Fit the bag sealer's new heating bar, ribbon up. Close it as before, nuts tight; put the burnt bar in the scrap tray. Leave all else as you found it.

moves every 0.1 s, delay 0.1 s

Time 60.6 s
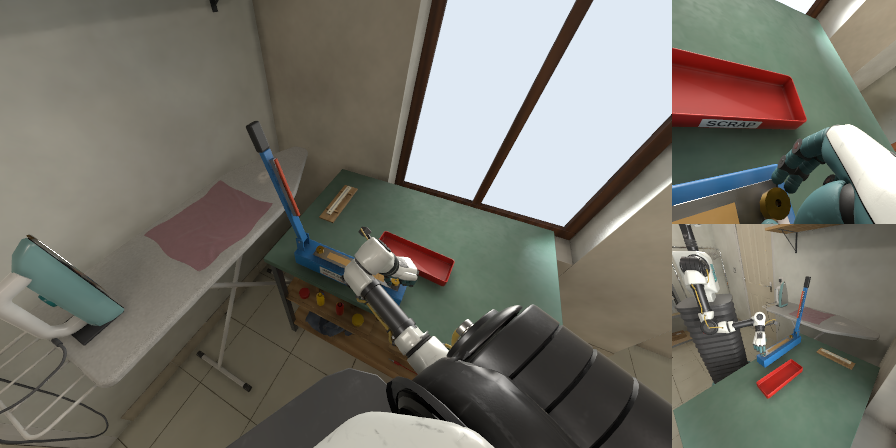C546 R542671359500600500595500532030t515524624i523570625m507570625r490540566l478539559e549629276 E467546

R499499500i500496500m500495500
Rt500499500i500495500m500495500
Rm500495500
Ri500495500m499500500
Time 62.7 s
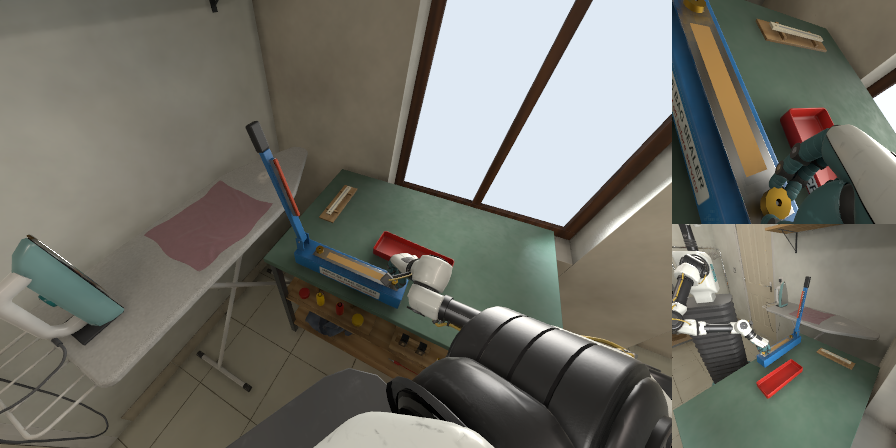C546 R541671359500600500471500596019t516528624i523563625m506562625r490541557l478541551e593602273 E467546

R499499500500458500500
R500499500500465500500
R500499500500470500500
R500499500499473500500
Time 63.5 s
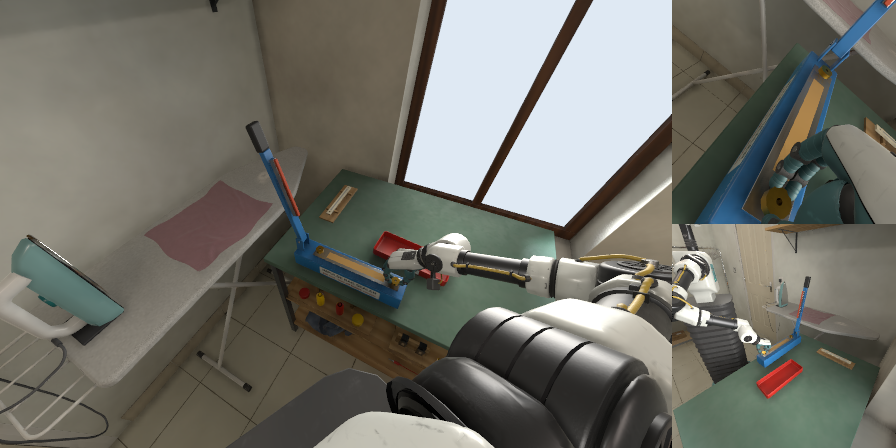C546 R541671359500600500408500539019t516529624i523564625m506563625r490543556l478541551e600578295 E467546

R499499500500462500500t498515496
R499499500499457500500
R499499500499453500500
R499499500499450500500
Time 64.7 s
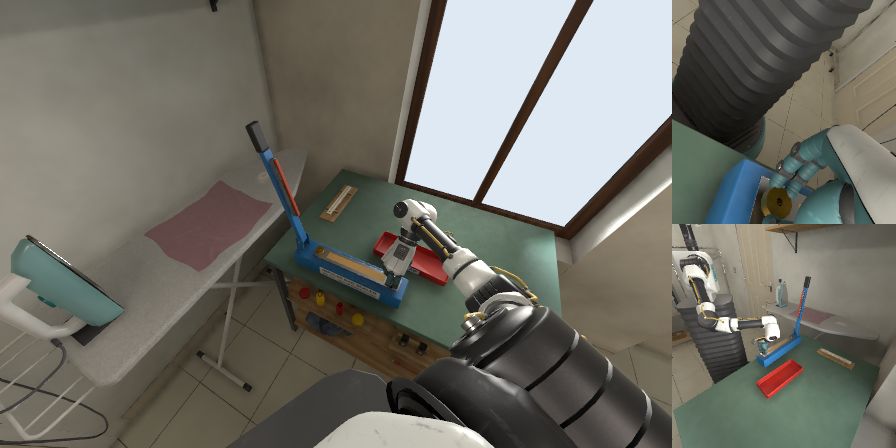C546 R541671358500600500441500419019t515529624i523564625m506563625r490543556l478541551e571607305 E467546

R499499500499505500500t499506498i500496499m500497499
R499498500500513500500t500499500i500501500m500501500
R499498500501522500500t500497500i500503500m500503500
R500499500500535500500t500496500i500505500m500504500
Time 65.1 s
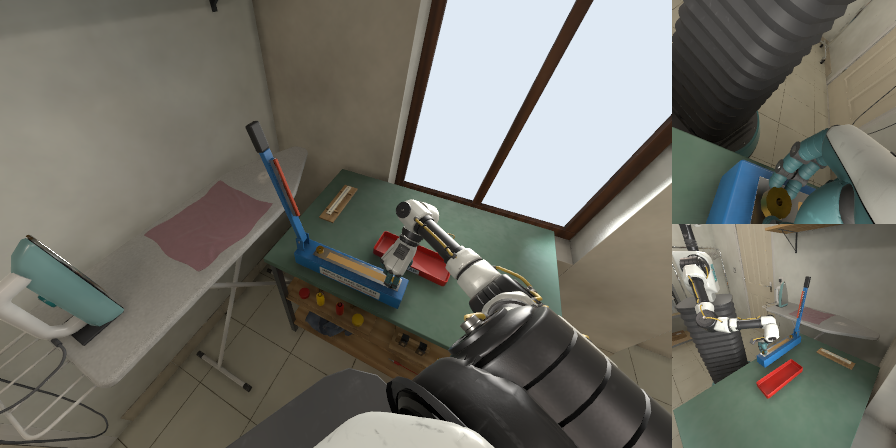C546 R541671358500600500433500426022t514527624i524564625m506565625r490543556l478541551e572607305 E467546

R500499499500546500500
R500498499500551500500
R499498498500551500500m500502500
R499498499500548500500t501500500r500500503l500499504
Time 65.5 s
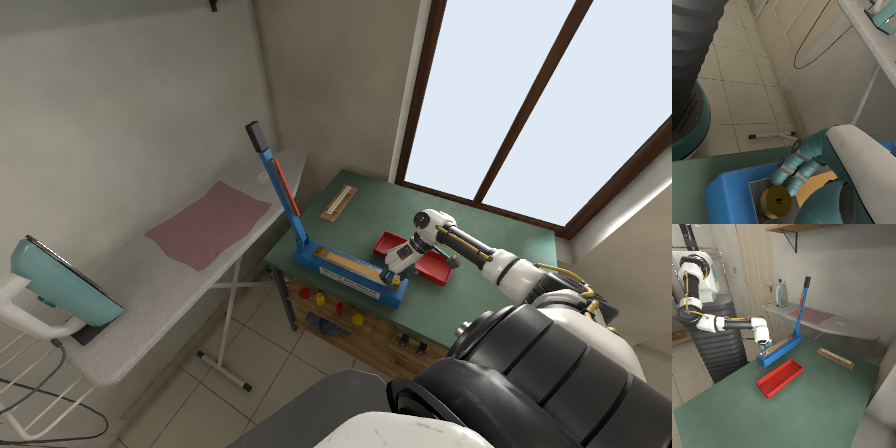C546 R541671359501600500403501475029t514524624i524569625m506568625r490543556l478541551e587596299 E467546

R499499499501543500500r500499504l500499503
R499499500501539500500i500501500r500498507l501498506
R499499499501534500500m501501500
R499499499500529501500r500500503l500500503
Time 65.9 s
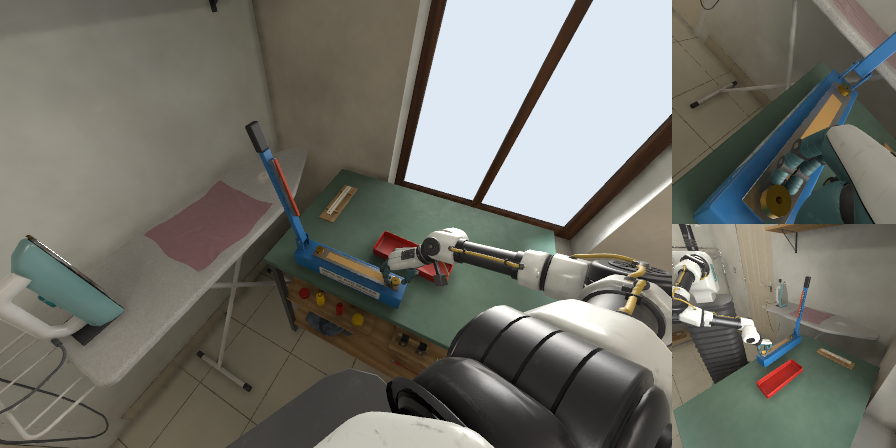C546 R542671359501600500405501530030t515524624i524569625m506569625r490541561l478540556e598580296 E467546

R498498499500527501500r500500502l500500502
R498498499500526501500r500500502l500500502
R498498499500528500500
R498498499501529500500
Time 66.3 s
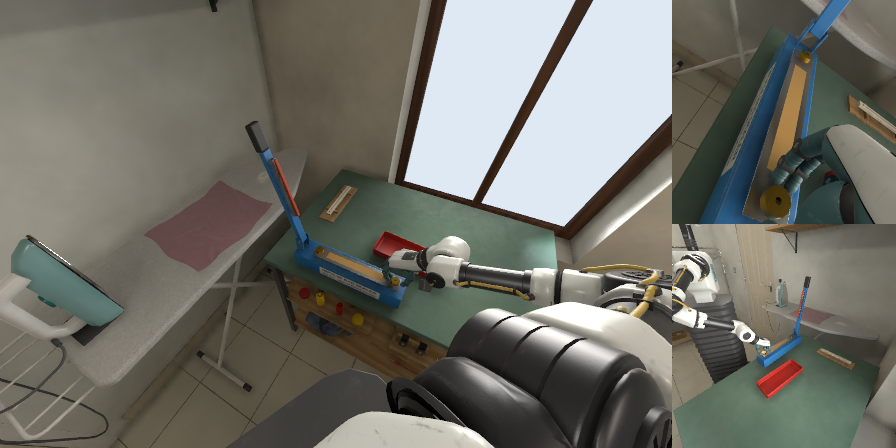C546 R541671358500600499421500561031t515524624i524570625m507570625r490541565l478539559e601579291 E467546

R499499500501532500500r500499501
R499499500501539499500
R499499501500548499500
R498498501500555500500
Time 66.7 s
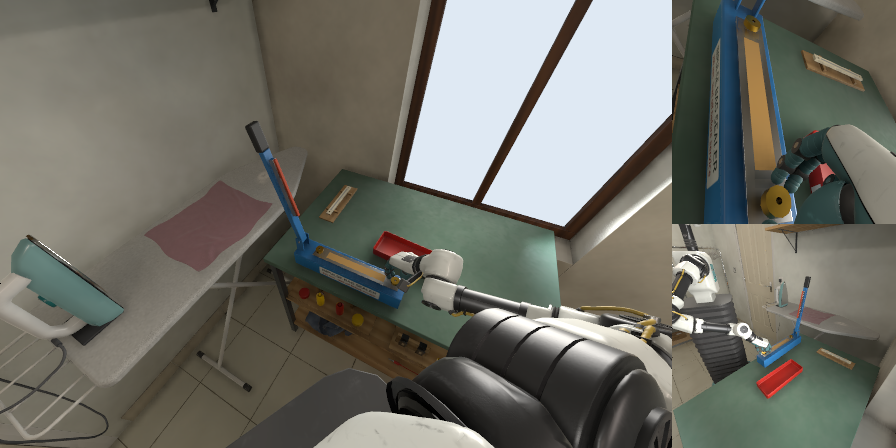C546 R541671358500600500456500590031t515524624i524570625m507570625r490540566l478539559e599590280 E467546

R498498501500557500500
R498499500500559499500
R499499500500560499500
R498500500500560499500
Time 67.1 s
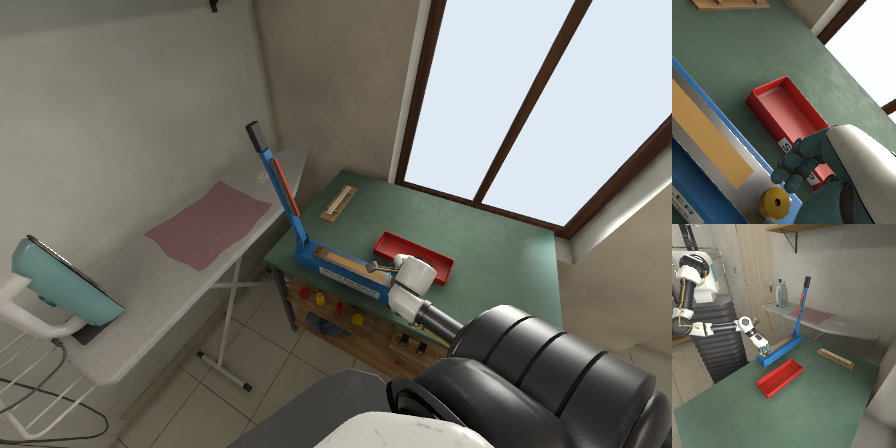C546 R541671359499600500529500596031t515524624i524570625m507570625r490540566l478539559e582614268 E467546

R498499501500560499500
R498499500499555499500
R499499500499547499500
R499499500499530499500
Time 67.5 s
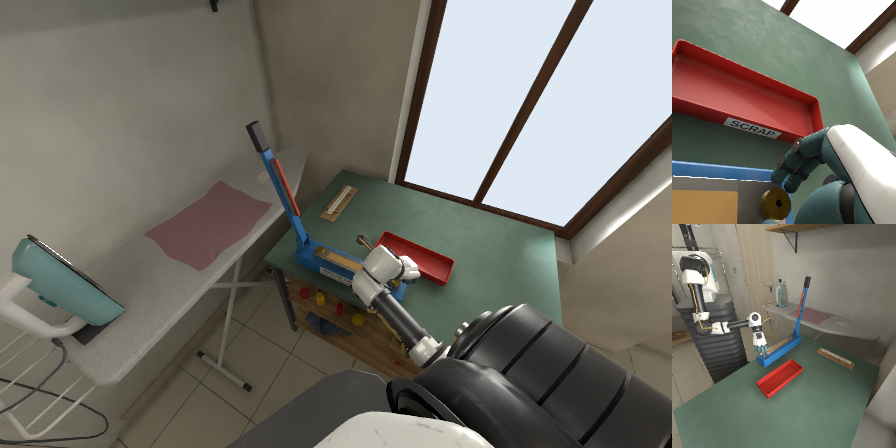C546 R542671358499600501587500550031t515524624i524570625m507570625r490540566l478539559e556628271 E467546

hold
R500499500500504500500
hold
R499498499500500500500
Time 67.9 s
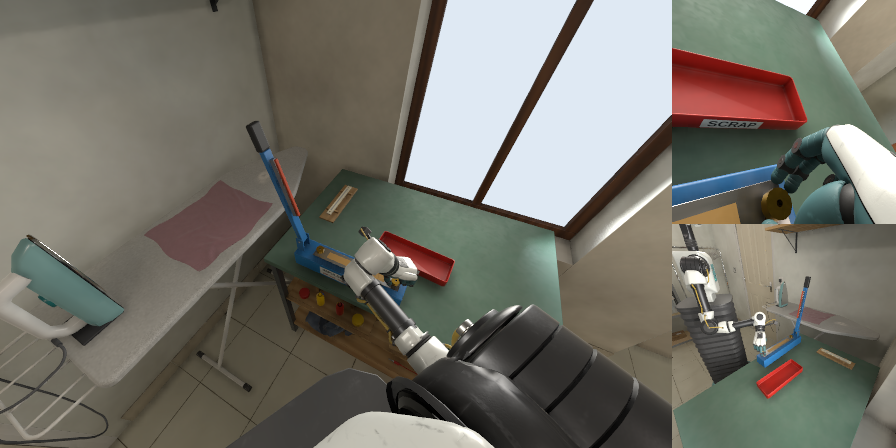C546 R542671358500600501595500532031t515524624i524570625m507570625r490540566l478539559e549629276 E467546

R499498500t500504500i500496500m500495500
hold
R499499500i500496500m500495500
Rt500499500i500496500m500495500
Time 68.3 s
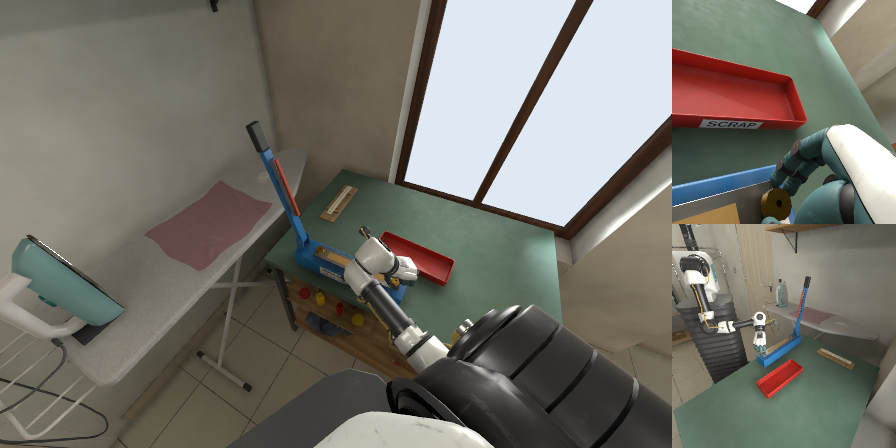C546 R542671359500600500595500532024t515526624i524566625m507566625r490540566l478539559e549629276 E467546

Rt500498500i500496500m500495500
Ri500496500m499500500
Rt500503500i499500500m500498499
Rt501509499i499498499m500496498r500500498l501500499
Rt501512498i499496499m500494498r500500497l501500497
Rt501511497i499495498
R499499500500497500500t501511497i499493498m499492497r500500497
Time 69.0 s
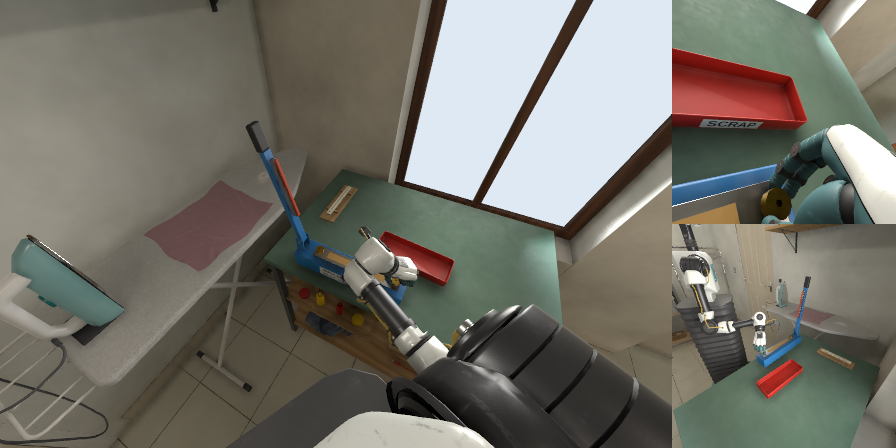C546 R542671358500600500595500532021t515528624i524564625m507563625r490540564l479539558e549629276 E467546

R499499500500489500500r500500497l501500498
R500499500500477500500l501500498
R500499500500464500500m500493498r500500497l500500498
R499498500500454500500m500494498l500500498
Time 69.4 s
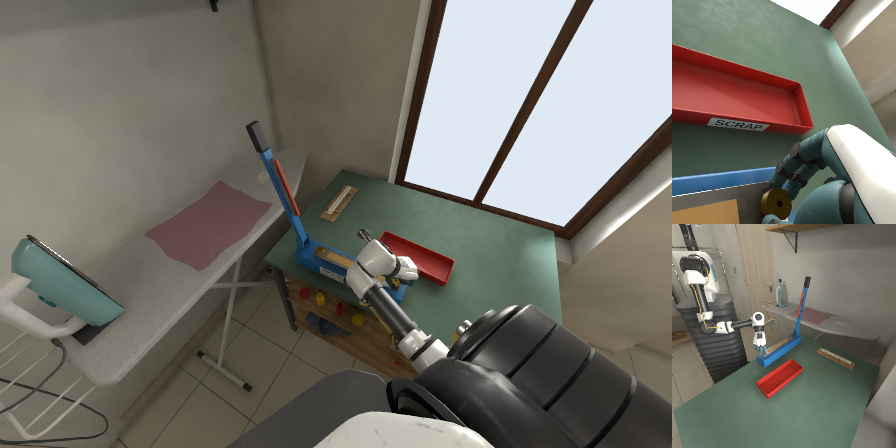C546 R542671359500600500589500545020t515528624i523563625m506562625r490540561l479539555e552629274 E467546

R499498499500449500500t500513497r500501497l500500498
R499499499500448500500l500501498
R499499499500448500500t500515496i499493498m500493497l500501498
R499499500500448500500t499516496i499492498r499501498
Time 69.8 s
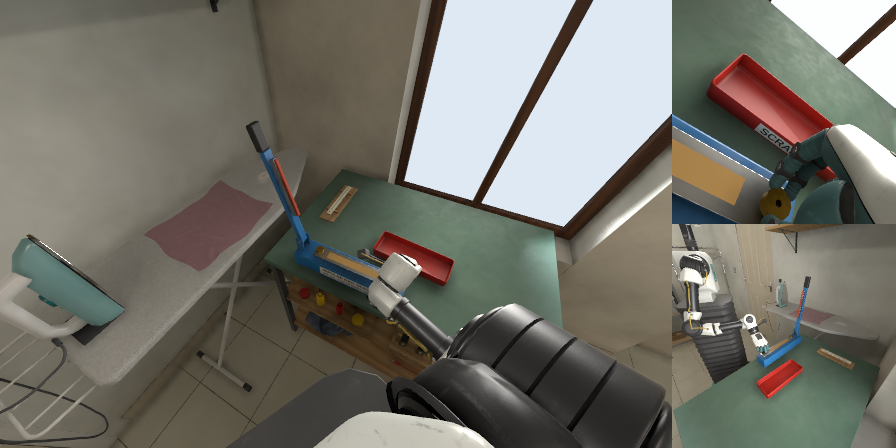C546 R542671359500600500546500589019t516528624i523563625m506562625r490541558l479540553e571622267 E467546

R499499500500448501500t499517495i499491498m500492497l500501499
R499499500500448501500r500501499
R500499499500449501500r500502499l500501499
R500499500500451500500
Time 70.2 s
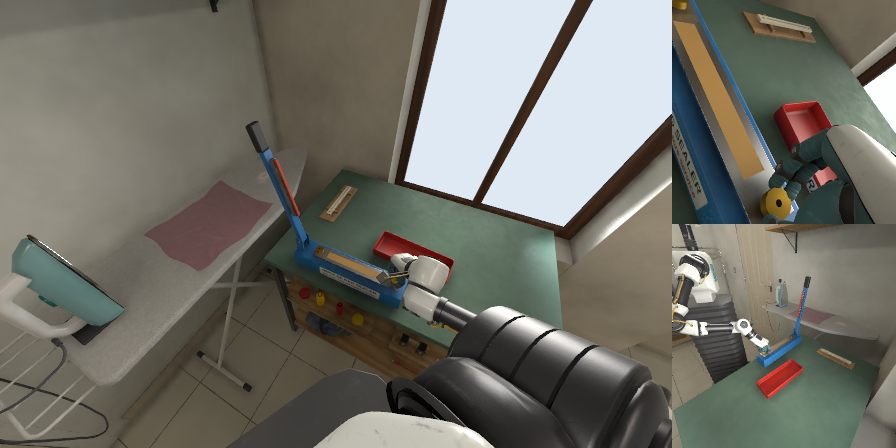C546 R541671359500600500479500598019t515528624i524563625m506562625r490541556l478541551e593602273 E467546

R500499500500458500500
R500499500500466500500
R500499500499470500500
R500499500499473499500
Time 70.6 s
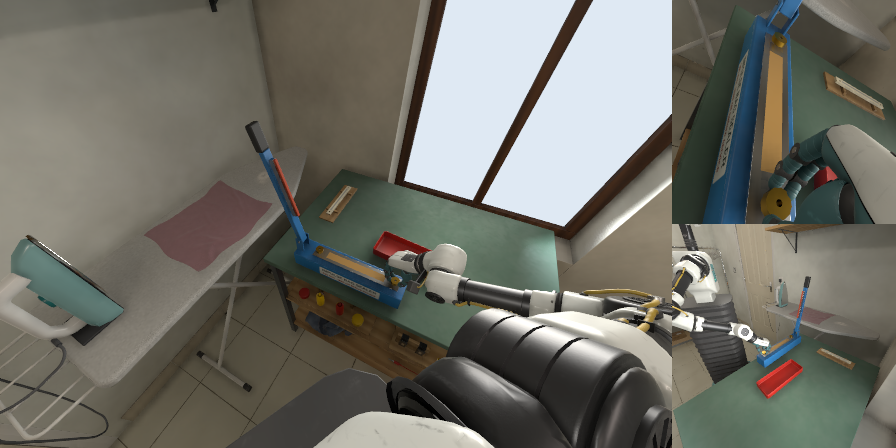C546 R541671358500600500429500571019t515529624i524563626m506562626r490543556l478542551e601584286 E467546

R500499500500474499500
R501499500500474500500
R501499500500472500500
R500499500499467499500
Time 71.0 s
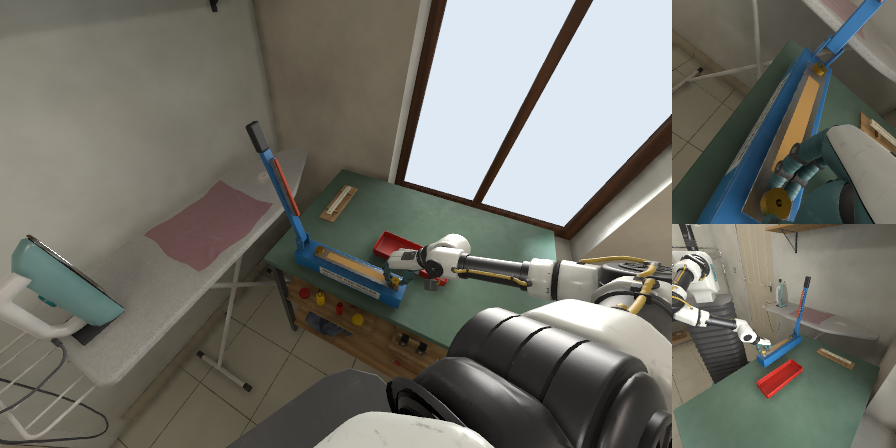C546 R541671359500600500410500543019t515529624i524563626m506562625r490543556l478542551e601577295 E467546

R500499500499462499500
R500499500499457500500
R500499500500453500500
R500499500500450500500
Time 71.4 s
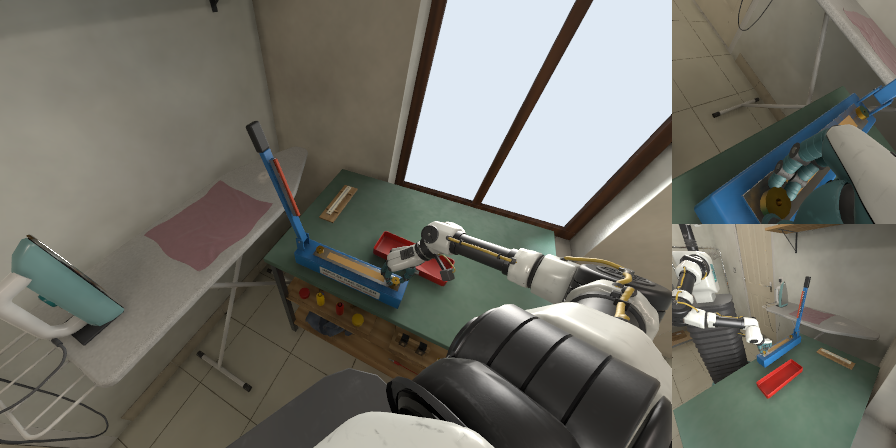C546 R541671359500600500400500497019t515529624i524564626m506562626r490543556l478542551e595587297 E467546

R500499500500448499500
R500499500499451499500
R499499500499457498500t499515496i498490497m500491496
R499499500499470498500
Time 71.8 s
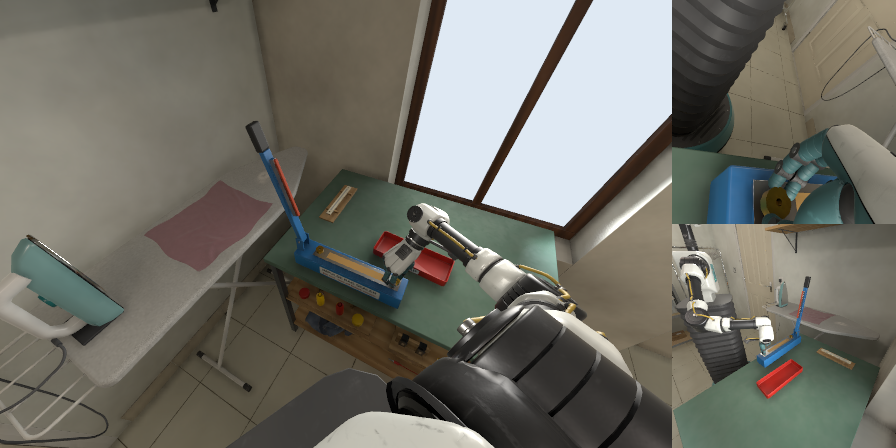C546 R541671359499600501422499438019t515529624i524564626m506562626r490543556l478542551e579603303 E467546

hold
R500499500500496499500
hold
hold
